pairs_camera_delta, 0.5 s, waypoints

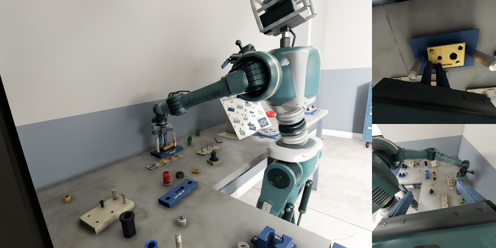R 264 -325 1176, -58 63 -51, -76 -21 61, 110. L -129 119 1203, 8 97 25, 92 -17 36, 12. Base. Camera 461, -8 -97 -24

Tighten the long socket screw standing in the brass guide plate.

R: position x=+0 y=+0 z=-1 | L: position x=+0 y=+1 z=-2 rotation rx=+4.8 ry=+63.5 rz=+15.9 grip=-12 | base forward=+0 left=+0 turn_left=+0.0
